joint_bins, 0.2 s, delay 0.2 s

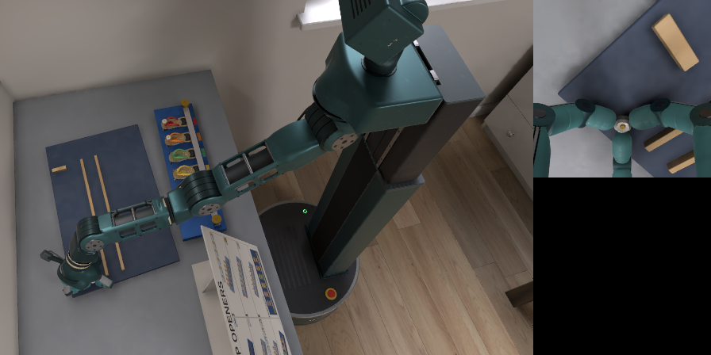R joints -8 59 32 16 -54 155, 709 115 7, 0 0 -100, -88 -47 0, 16, tips 0 -16 136, 14 8 136, -14 8 136. Torso joints 580. Base. Camera 419 488 1135, -19 -46 -87, -97 24 9

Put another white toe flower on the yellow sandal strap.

128 128 128 128 128 128 0 128 127 127 129 128 127 128 128 127 128 128 128 128
